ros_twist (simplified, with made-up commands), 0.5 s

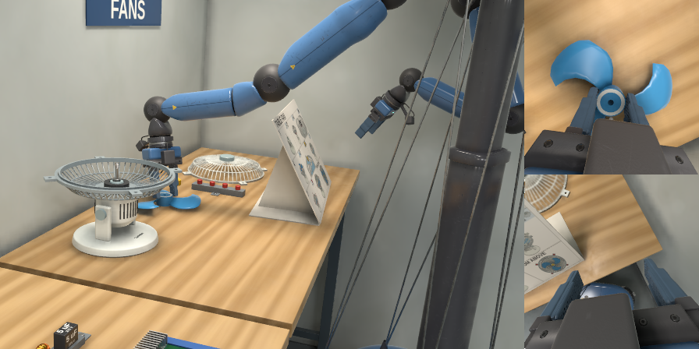R 335 -151 1026, 54 14 -83, 25 -97 0, 94. L 481 547 885, -26 4 -97, 15 99 0, 42. Base. Camera -727 1434 1376, 67 -69 -27, -70 -71 8

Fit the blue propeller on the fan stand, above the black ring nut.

right_twist: {linear: {x: 0.000, y: 0.000, z: 0.000}, angular: {x: 0.00, y: 0.00, z: 0.00}}
right_gripper: {position: 0.094}
left_twist: {linear: {x: 0.045, y: 0.079, z: 0.205}, angular: {x: -0.03, y: -0.22, z: -0.16}}
left_gripper: {position: 0.029}
cmd_vel: {linear: {x: 0.000, y: 0.000}, angular: {z: 0.000}}
